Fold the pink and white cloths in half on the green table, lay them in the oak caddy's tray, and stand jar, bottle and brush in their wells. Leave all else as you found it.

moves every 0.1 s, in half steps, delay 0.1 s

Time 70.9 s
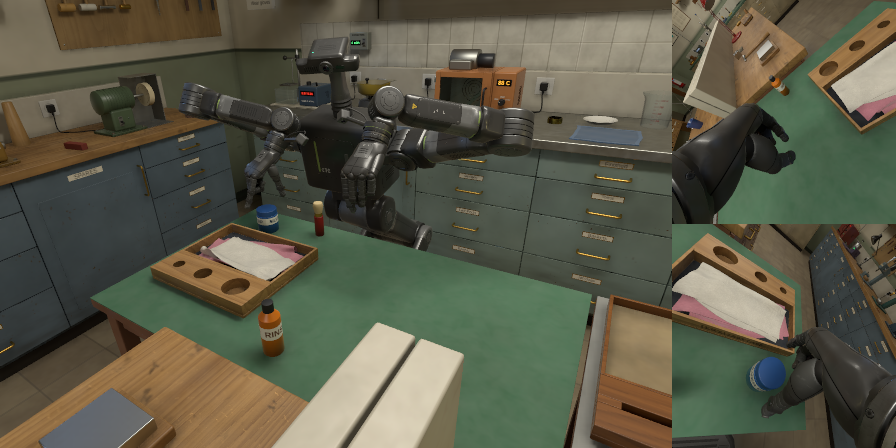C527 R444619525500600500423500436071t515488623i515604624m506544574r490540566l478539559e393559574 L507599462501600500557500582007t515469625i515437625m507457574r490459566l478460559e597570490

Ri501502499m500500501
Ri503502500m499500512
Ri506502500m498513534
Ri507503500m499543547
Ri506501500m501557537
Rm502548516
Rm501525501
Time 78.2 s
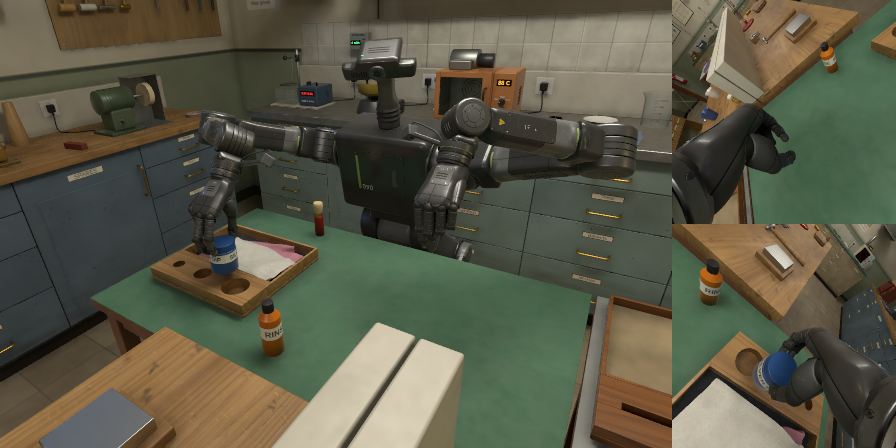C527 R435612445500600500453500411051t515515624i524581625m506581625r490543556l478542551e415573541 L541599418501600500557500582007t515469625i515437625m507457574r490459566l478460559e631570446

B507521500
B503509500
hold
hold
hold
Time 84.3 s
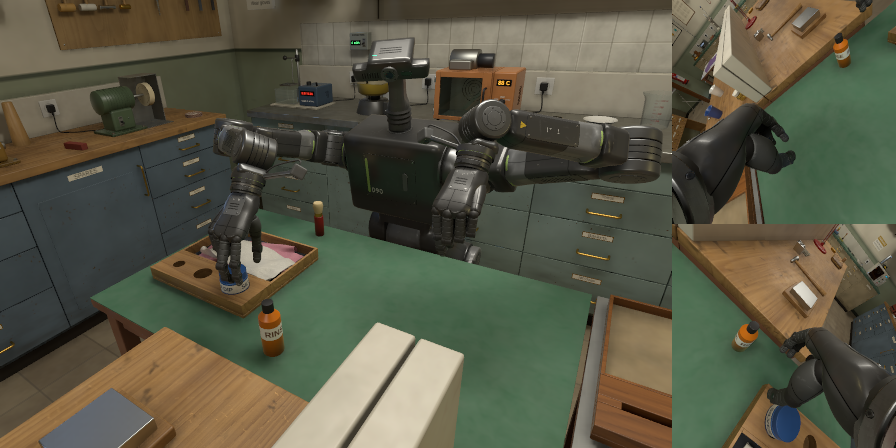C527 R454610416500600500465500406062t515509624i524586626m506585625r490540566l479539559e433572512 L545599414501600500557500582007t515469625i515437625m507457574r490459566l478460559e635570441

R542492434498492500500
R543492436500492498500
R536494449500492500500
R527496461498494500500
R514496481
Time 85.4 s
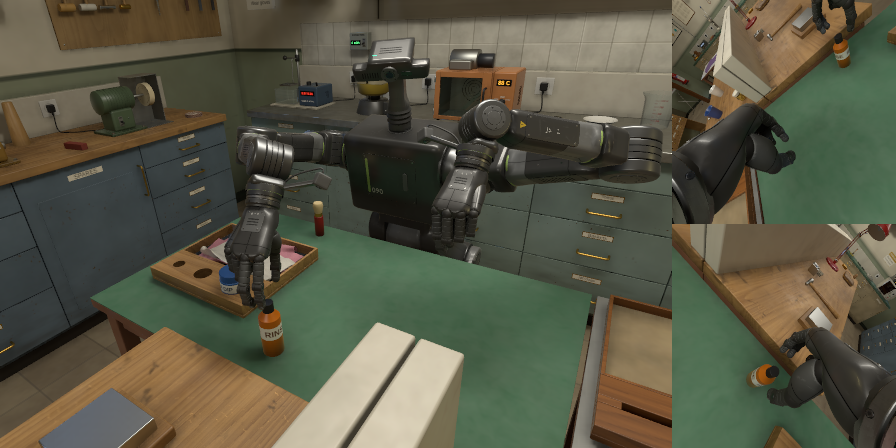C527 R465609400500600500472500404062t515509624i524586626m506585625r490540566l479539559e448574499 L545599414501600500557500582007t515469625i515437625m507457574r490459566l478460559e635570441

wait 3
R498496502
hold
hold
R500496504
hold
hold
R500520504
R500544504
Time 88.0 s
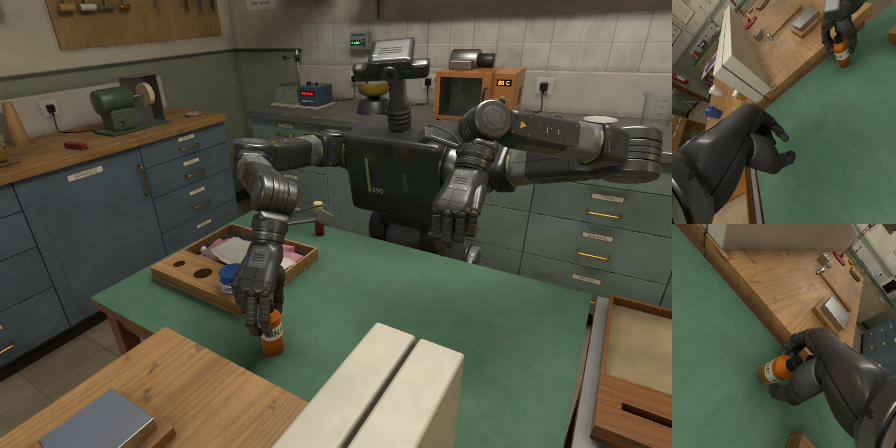C527 R465626400500600500472500404044t515517624i523577626m506576625r490540566l479539559e445581499 L545599414501600500557500582007t515469625i515437625m507457574r490459566l478460559e635570441

Rt500504500i500494500m500495500
Rt500504500i500494500m500495500
Rt500504500i500494500m500495500
Rt499500500i500498500m501500500
Rt500506499i500497499m500498499r500500499
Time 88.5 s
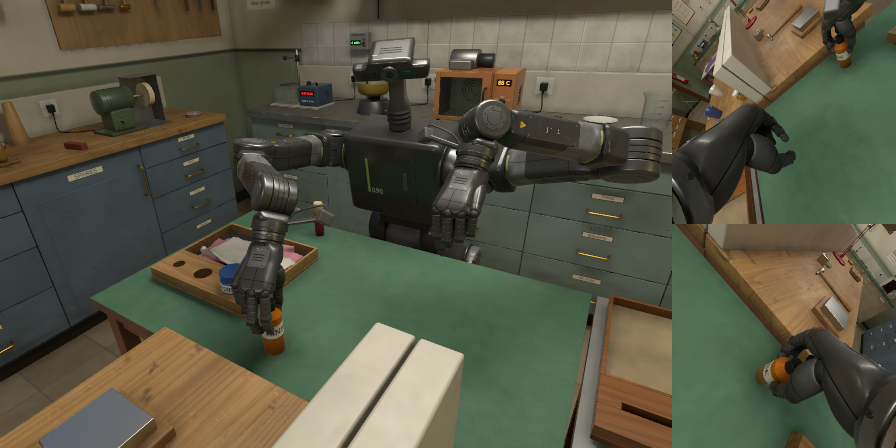C527 R465626400500600500472500404035t515520625i524570626m506571626r490540566l479539559e445581499 L545599414501600500557500582007t515469625i515437625m507457574r490459566l478460559e635570441

Rt501512497i499495498m500496498r500500497l500500498
R498498502t502516497i499493498m499493498
Rt501514497r500500497l500500497
Rt501514497i499492498m500493498r500500497
Rl501501498
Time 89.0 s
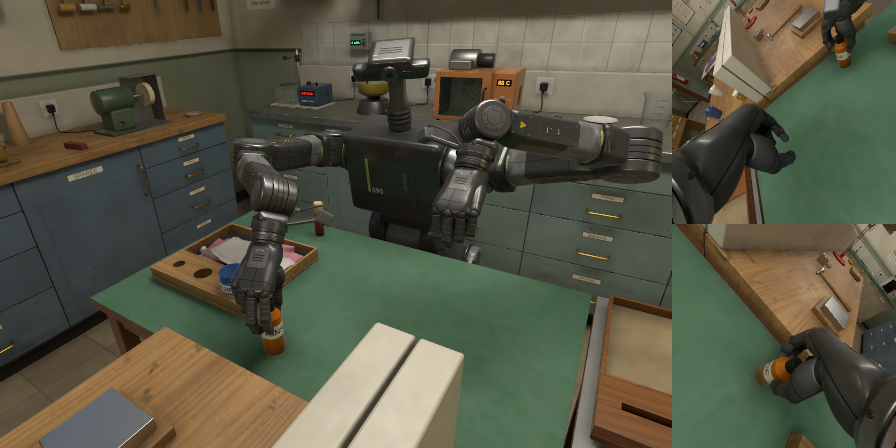C527 R464626400500600500472500404033t515522624i524570625m506570625r490540562l479540556e445582499 L545599414501600500557500582007t515469625i515437625m507457574r490459566l478460559e635570441

Rr500500497l501501498
hold
R498484504r500500497l500500498
R495462508
R484440520500502500500r499501497l500500498
R469426539500504500500
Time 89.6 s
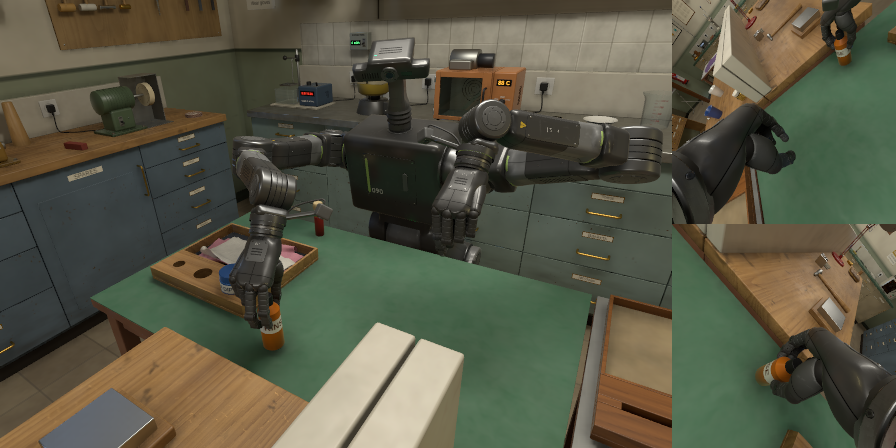C527 R463620401500600500472500404033t515522624i524569625m506570625r490540558l479540553e444578500 L545599413501600500557500582007t515469625i515437625m507457574r490459566l478460559e635570441

R456420552500506500500
R451418559498508500500r500501499l500501499
R447426563500508500500
R444438569500508500500e459466560
R436454574500508500500r500502499
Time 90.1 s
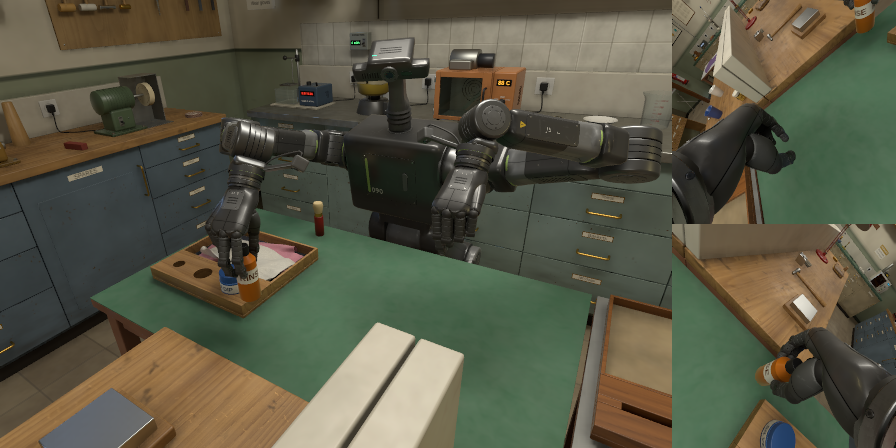C527 R451601416500600500466499406033t515522624i524569625m506570625r490542556l478541551e434569513 L545599414501600500557500582007t515469625i515437625m507457574r490459566l478460559e635570441

R433472580500506500500
R427488585502506500500
R429496583502508500500
R431504580502508500500
R440512572500506500500
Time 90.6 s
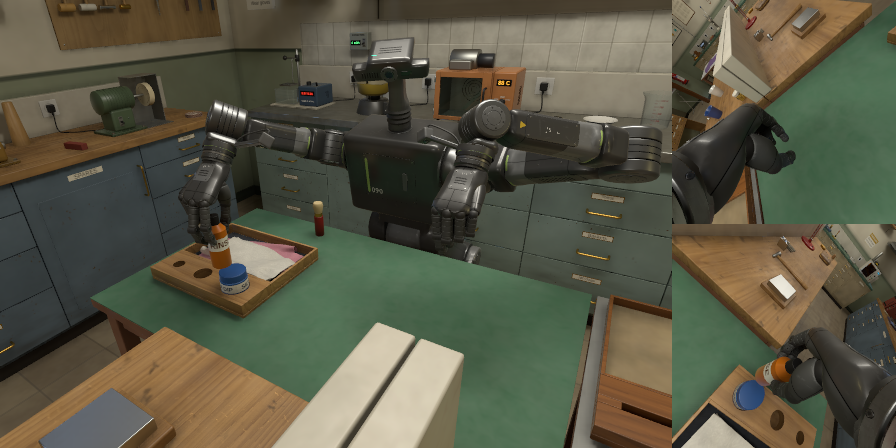C527 R433599436500600500460500408033t515522624i524569625m506570625r490543556l478541551e422569533 L544599414501600500557500582007t515469625i515437625m507457574r490459566l478460559e635570441

R447522563500506500500
R453532554500506500500
R458538550
R460544548502504500500
R466542543502504500500
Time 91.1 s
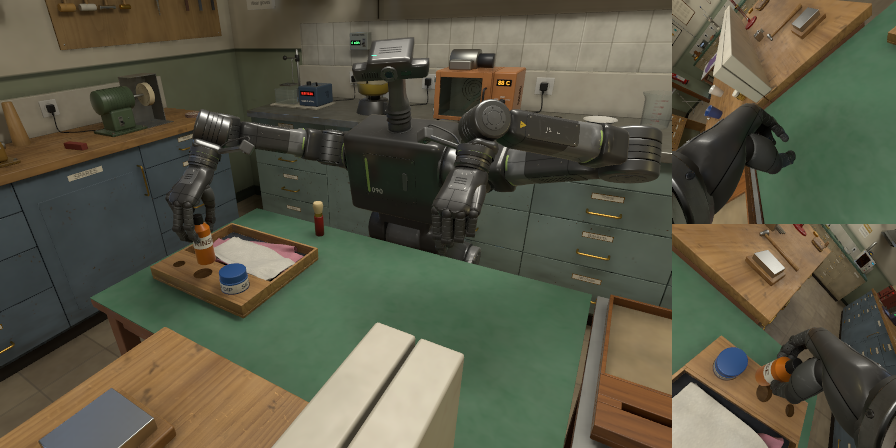C527 R421607450500600500456500410033t515522624i524569625m506570625r490543556l478541551e415576548 L544599414501600500557500582007t515469625i515437625m507457574r490459566l478460559e635570441

R471534535500504500500
R480522524
R491508513500502500500
hold
hold
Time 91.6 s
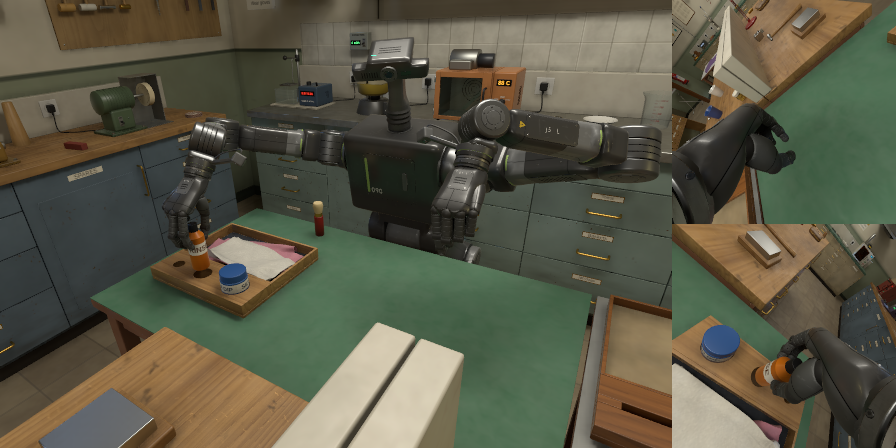C527 R416613455500600500454500411033t515522624i524569625m506570625r490543556l478541551e413579554 L544599414501600500557500582007t515469625i515437625m507457574r490459566l478460559e635570441

hold
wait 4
R502498502
R502498500
R502498500
hold
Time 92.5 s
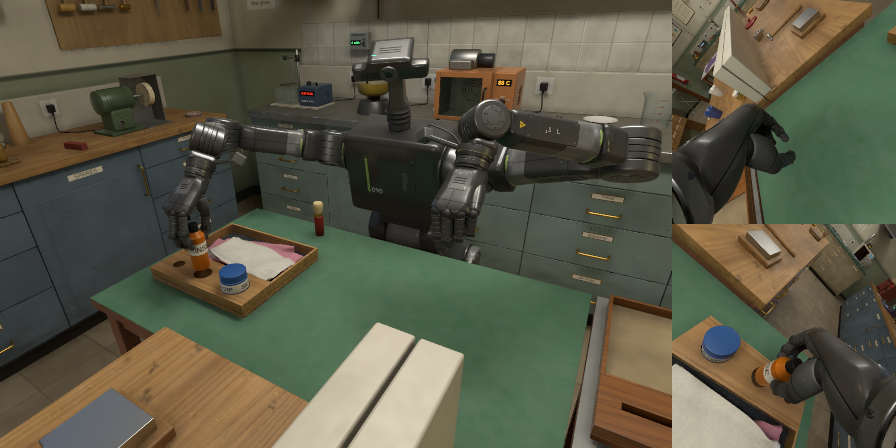C527 R417613455500600500454500411033t515522624i524569625m506570625r490543556l478541551e413579553 L544599414501600500557500582007t515469625i515437625m507457574r490459566l478460559e635570441

hold
R500502502
R500510500e500498502
R500516500
R500518502
R500522504
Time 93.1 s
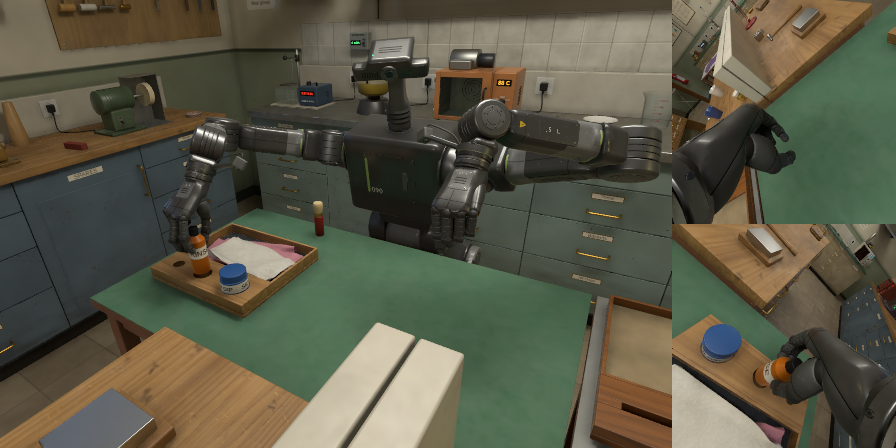C527 R417616454500600500454500411033t515522624i524569625m506570625r490543556l478541551e413579553 L544599414501600500557500582007t515469625i515437625m507457574r490459566l478460559e635570441

R502526502
R500526502
R500522502
R500516502
R500512502
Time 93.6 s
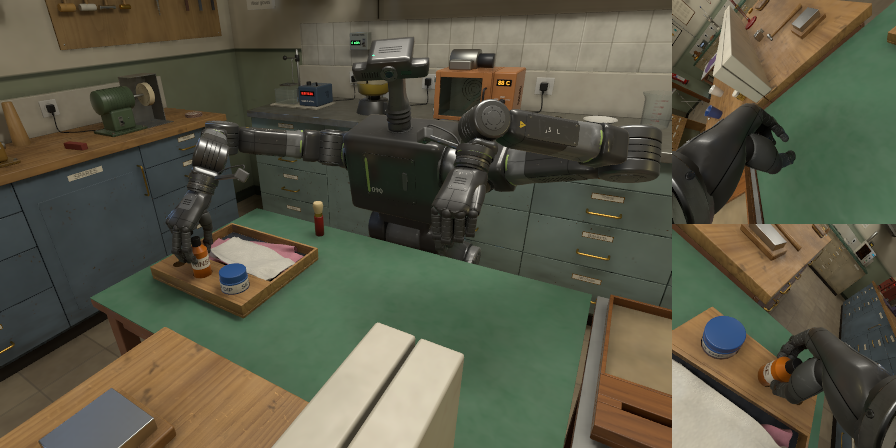C527 R417623454500600500454500411033t515522624i524569625m506570625r490543556l478541551e412582554 L544599414501600500557500582007t515469625i515437625m507457574r490459566l478460559e635570441

R500506502
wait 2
Rt501511498i500495499m500495498
Rt500504500i500498500m500498500
Rt500499500i500501500m500501500
Rt500499500i500501500m500501500
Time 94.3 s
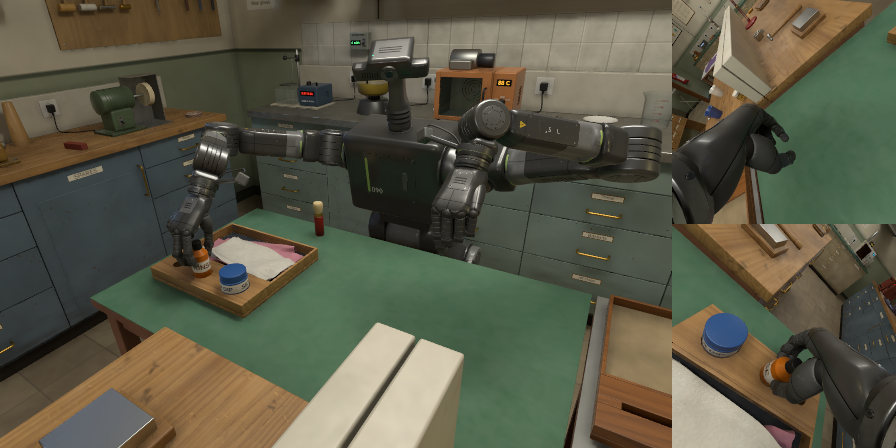C527 R417624454500600500454500411034t515521624i524570625m506571625r490543556l478541551e412582554 L544599414501600500557500582007t515469625i515437625m507457574r490459566l478460559e635570441

Rt500499500i500502500m500502500
Rt500498500i500502500m500502500
Rt500494500i500506500m500506500r500499501l500499501
Rt500493500i500508500m500508500r500499502l501498503
Rt500495500m500506500r500498506l500498505
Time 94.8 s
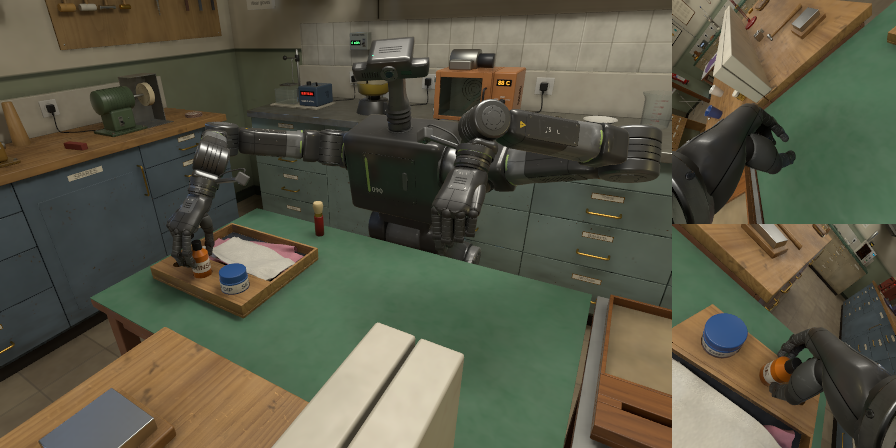C527 R417624454500600500454500411047t515515624i524577625m506577625r490542557l478540552e412582554 L544599414501600500557500582007t515469625i515437625m507457574r490459566l478460559e635570441

Rt500498500r500499504
Rr500497504
Rr500499505l501500502
hold
Rl501500502
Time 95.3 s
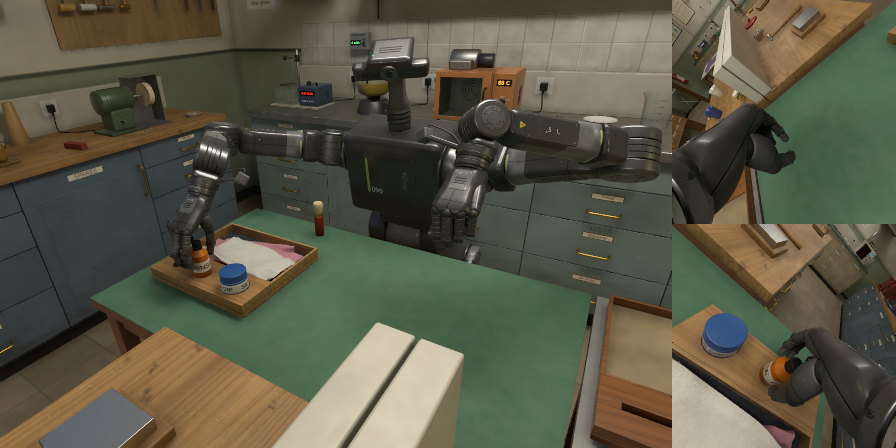C527 R417624454500600500454500411052t515513624i524580625m506580625r490540565l479539557e412582554 L544599414501600500557500582007t515469625i515437625m507457574r490459566l478460559e635570441

Rl500500502
Rr500500501
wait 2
R500472502
R502446504
R506424503
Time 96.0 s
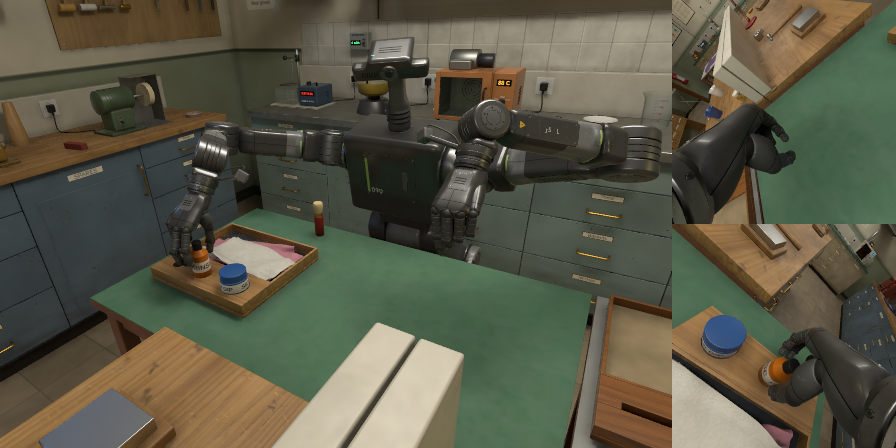C527 R417619455500600500454500411052t515513624i524580625m506580625r490540566l479539559e413581554 L544599414501600500557500582007t515469625i515437625m507457574r490459566l478460559e635570441

R519420506
R551434512
R584454519e510468495
R602470523e509468493
R604474523e511472485
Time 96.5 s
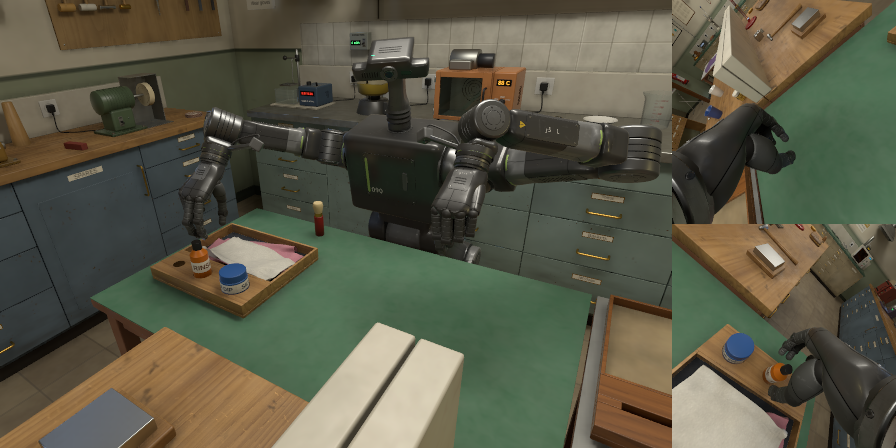C527 R432605458500600500454500411052t515513624i524580625m506580625r490540566l479539559e415573552 L544599414501600500557500582007t515469625i515437625m507457574r490459566l478460559e635570441

R606480523e512470481
R606488523
R606490523
R609498525500500498500
R609498525
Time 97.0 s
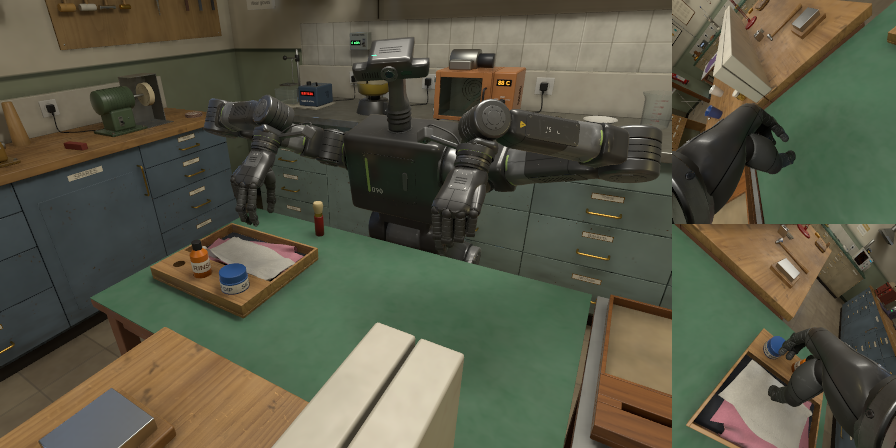C527 R459602463500600500454499411052t515513624i524580625m506580625r490540566l479539559e419565545 L544599414501600500557500582007t515469625i515437625m507457574r490459566l478460559e635570441

R609500525
R607504525
R607508525e545460444
R602514523e549460443
R594516522
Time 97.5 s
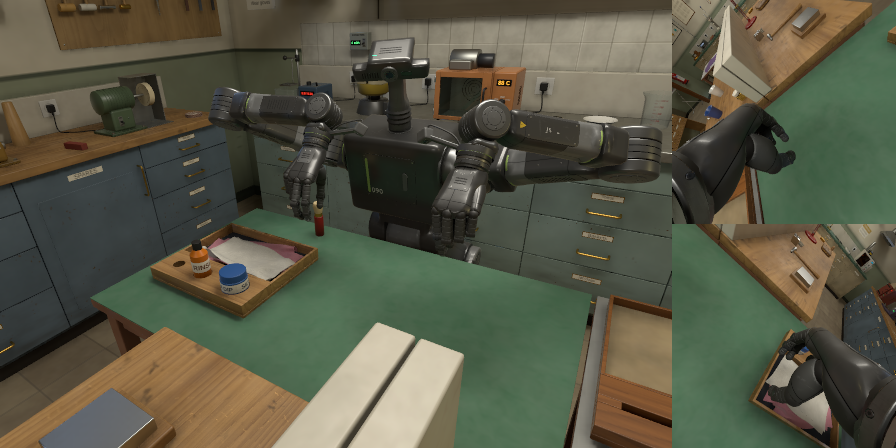C527 R487604469500600500454500411052t515513624i524580625m506580625r490540566l479539559e429556531 L545599414501600500557500582007t515469625i515437625m507457574r490459566l478460559e635570441

R576512517
R554510515
R527504510
hold
hold
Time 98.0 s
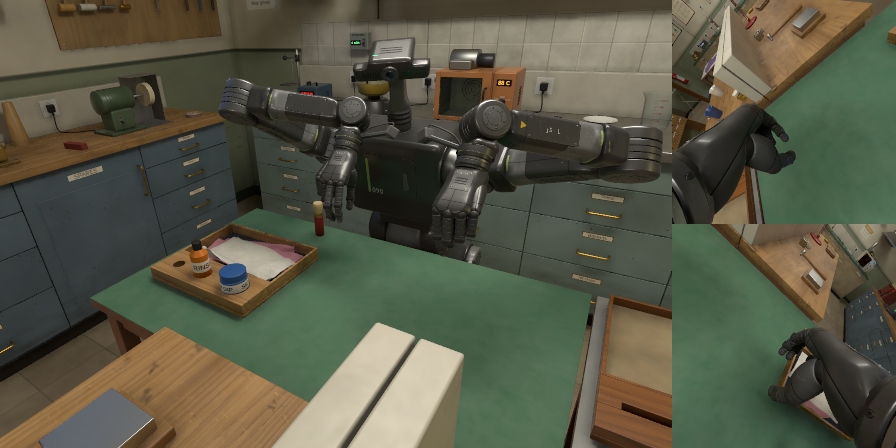C527 R499606471500600500454500411052t515513624i524580625m506580625r490540566l479539559e437552523 L545599414501600500557500582007t515469625i515437625m507457574r490459566l478460559e635570441

hold
hold
B498497500
B492488500
B484476499
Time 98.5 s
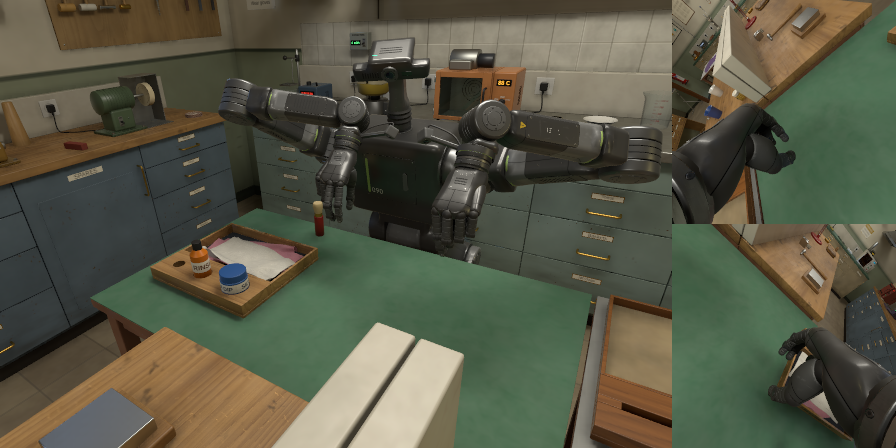C527 R498607472500600500454500411052t515513624i524580625m506580625r490540566l479539559e436552525 L544600414501600500557499582007t515469625i515437625m507457574r490459566l478460559e634570443

B476465499
B471456499
B468451499
B467451498
B470455498
